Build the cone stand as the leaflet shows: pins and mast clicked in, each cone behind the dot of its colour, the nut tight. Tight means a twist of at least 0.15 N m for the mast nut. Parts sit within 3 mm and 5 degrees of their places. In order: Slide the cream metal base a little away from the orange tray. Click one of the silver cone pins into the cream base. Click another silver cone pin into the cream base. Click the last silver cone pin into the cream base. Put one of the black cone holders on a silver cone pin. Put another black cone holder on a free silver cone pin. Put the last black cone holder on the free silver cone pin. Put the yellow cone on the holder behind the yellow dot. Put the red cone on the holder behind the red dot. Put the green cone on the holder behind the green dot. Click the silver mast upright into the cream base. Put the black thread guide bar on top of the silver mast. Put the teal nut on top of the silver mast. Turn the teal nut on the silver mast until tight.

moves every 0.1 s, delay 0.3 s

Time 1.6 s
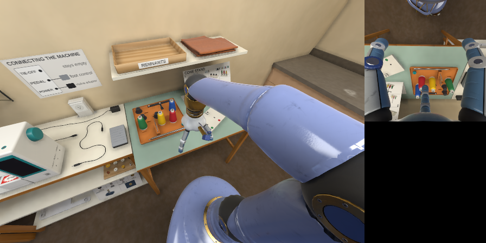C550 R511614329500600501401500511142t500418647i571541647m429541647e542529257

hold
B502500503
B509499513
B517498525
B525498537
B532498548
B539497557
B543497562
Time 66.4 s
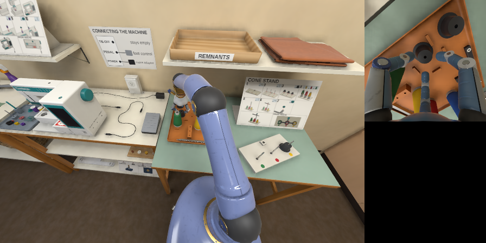C550 R499648406502598521593490535048t500468647i528516646m473516646e520560319

R500521504e502510509
R500516503
R501508502
hold
hold
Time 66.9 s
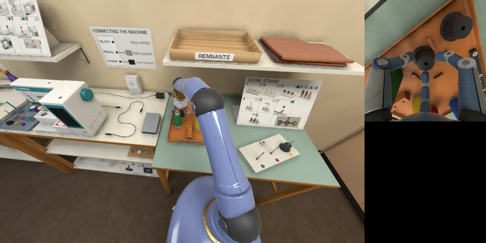C550 R499655407502598521593490535048t500468647i528516646m473516646e519563322

hold
Rt500503500i498499500m502498500
Rt500505500i496498500m504497500
hold
Rt500505500i496498500m504498500
Rt500505500i496498500m504498500
Rt500505500i496498500m504498500
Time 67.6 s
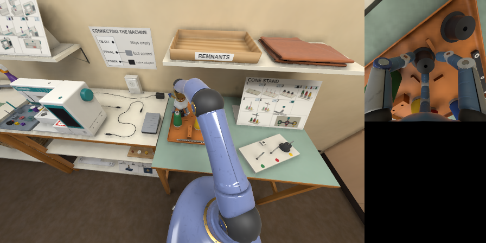C550 R499656407502598521593490535044t500471647i526515646m474515646e520564323

R500498500t500499500i496498500m501500500
R501489500t500502499i499499499m502498499
R504479500501500500500t500506498i494496498m507495497
R514475499505500499500t500509497i492495496m510494496
R525477497508500499500
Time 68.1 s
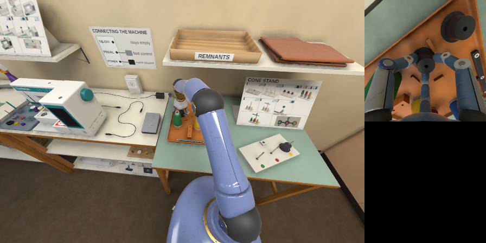C550 R499656407502598521593490535036t500475647i522513647m477513647e520563323

R536479492509500498500
R544479486509500498500
R546478481507500499500
R545476478505500499500
R544475477
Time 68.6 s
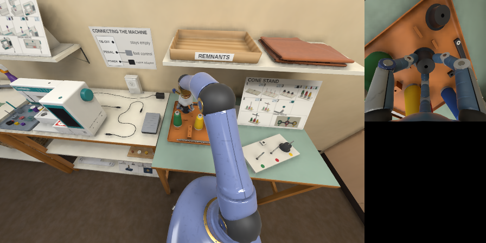C550 R509645406504595530593486534033t500476647i521512646m478512647e524553315

R543474477499500500500t500509497i491495496m511494495
R543474477497500500500t500510496i490494495m513493494
R543475477495500501500i489493495
R542479474494500501500
R543484472494501501500
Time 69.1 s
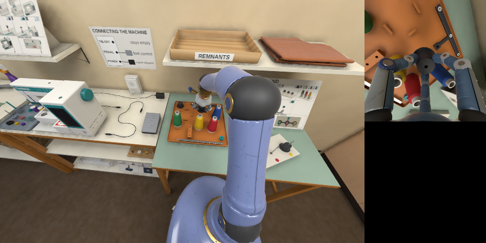C550 R533632395505592538593482533033t500476646i521512646m478512647e536539298

R543489469494501501500
R544494467495500501500
R544498467495500500500
R544500467496500500500
R544501468497500500500
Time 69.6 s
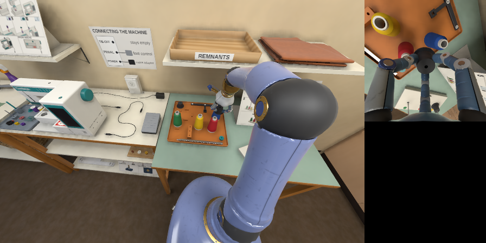C550 R556622380503595531593486533032t500477646i521512646m479512646e544533286

R544502467497500500500
R545503468497500500500
R545504469497500500500t500508497i490495496m511494495
R545504469i491496497m510494496
R545504469498501500500i490495496m511494495
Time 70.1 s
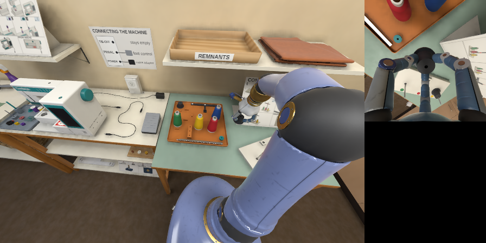C550 R580622363503597525593488535032t500477646i521512646m479512646e548531278

R545504470t500509496i488494495m513493494
R546504470499500500500t500506497i492496497m509495496
R546505470499500500500t500506498
R545506470
R539508474
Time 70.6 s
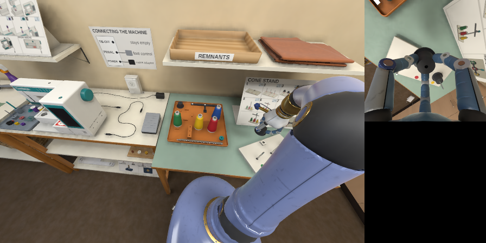C550 R604625346502597522593490535032t500477646i521512646m479512646e553531276

R533508477499500500500
R525507484
R517506489
R508503494
hold
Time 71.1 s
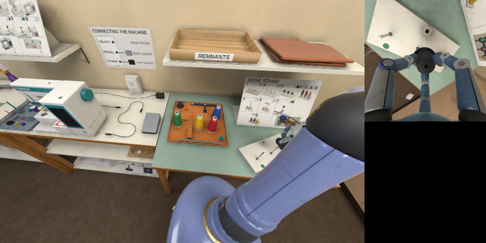C550 R626628332502598521593491535033t500477646i521512646m478512646e562534279

R500499500
hold
R499500501
R490501505497500499500
R481503509495500499500
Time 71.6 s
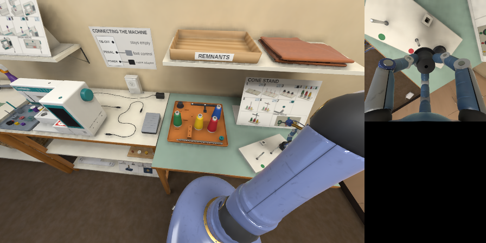C550 R630630329502598521593491535033t500477646i521512646m478512646e564535280

R482505509496500500500
R489507505497500501500
R495508502
R498508500
R499505500i492497497m510496496
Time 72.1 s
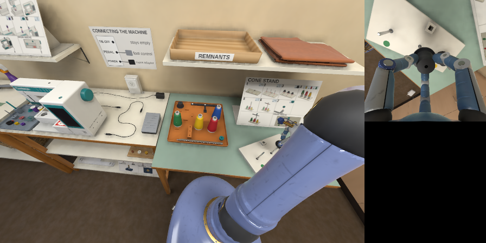C550 R624631332503599516593492536033t500477646i521512646m478512646e562534281

hold
R500500500
hold
R500501500
R500510500
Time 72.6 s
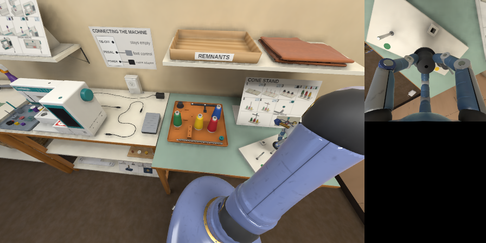C550 R623634332502599515593493536033t500477646i521513646m478513646e562535282

R500521499
R500528499
R499530499t500507497i491496496
R499526500t500508497i489495496m511495496
R499519500t500509496i488495495m512494495
R499513499i488494495m513494494
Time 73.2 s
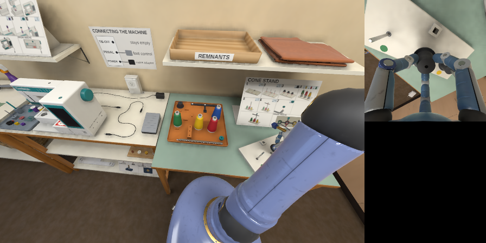C550 R623642332502599515593493536033t500477646i521513646m479513646e565536285

R499508499t500506498i492496497m510496497
R500504500
Ri491496497
hold
hold
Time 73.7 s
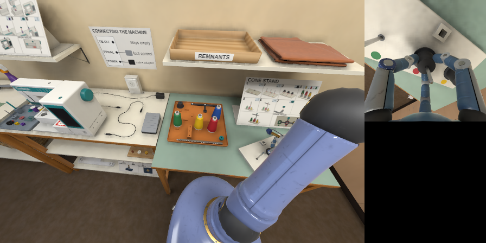C550 R623652332502599515593493536032t500478646i521513646m479513646e568539289

Rt500503499i495498499m505498498
R500500500500501500500t500499500i500499500m501500500
Ri501500500m499500500
Rt500498500i501501500m499501500
Rt500498500i502502500m498501500
R500500500500501500500t500497500m497502500
